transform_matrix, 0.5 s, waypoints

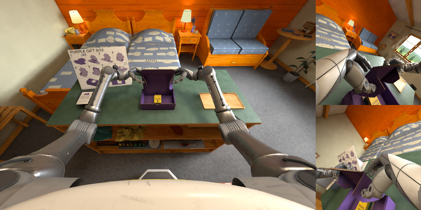R 718 -91 173, -24 90 -37, 97 26 -1, 48, tips 12 12 134, 25 77 135, 6 75 135, -12 76 131. L 718 89 174, -25 -89 -37, -96 26 1, 46, tips 12 -12 134, 25 -73 136, 6 -75 135, -11 -76 131. Base. Head 0 52. Camera 131 0 632, 61 0 -79, 0 -100 0
right matrix: -0.084 0.966 -0.244 0.718 0.361 0.258 0.896 -0.091 0.929 -0.013 -0.370 0.173; gripper: 0.048; thumb: 0.012 0.012 0.134; index: 0.025 0.077 0.135; middle: 0.006 0.075 0.135; ring: -0.012 0.076 0.131
left matrix: -0.088 -0.965 -0.247 0.718 -0.362 0.262 -0.894 0.089 0.928 0.010 -0.373 0.174; gripper: 0.046; thumb: 0.012 -0.012 0.134; index: 0.025 -0.073 0.136; middle: 0.006 -0.075 0.135; ring: -0.011 -0.076 0.131
base: 0.000 0.000 0.000
head: -0.002 0.909

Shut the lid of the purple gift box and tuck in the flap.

right matrix: -0.083 0.967 -0.242 0.718 0.360 0.256 0.897 -0.087 0.929 -0.012 -0.369 0.172; gripper: 0.039; index: 0.025 0.069 0.135; middle: 0.006 0.065 0.135; ring: -0.012 0.066 0.131
left matrix: -0.088 -0.965 -0.245 0.719 -0.362 0.260 -0.895 0.084 0.928 0.010 -0.372 0.172; gripper: 0.035; thumb: 0.012 -0.013 0.134; index: 0.025 -0.062 0.136; middle: 0.006 -0.065 0.135; ring: -0.011 -0.066 0.131
